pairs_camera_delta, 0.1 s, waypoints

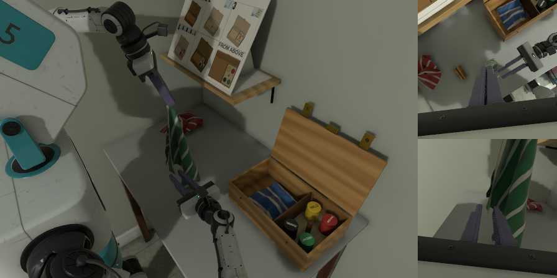R -110 127 949, -57 -42 71, 81 -41 42, 23. L -114 -113 822, 38 66 64, 20 62 -76, 1. Base. Camera 818, -5 -76 -64

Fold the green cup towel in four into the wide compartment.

R: position x=-6 y=-7 z=+10 rotation rx=+0.0 ry=+0.1 rz=+0.0 | L: position x=+0 y=+0 z=+0 grip=-1 | base forward=+0 left=+0 turn_left=+0.0
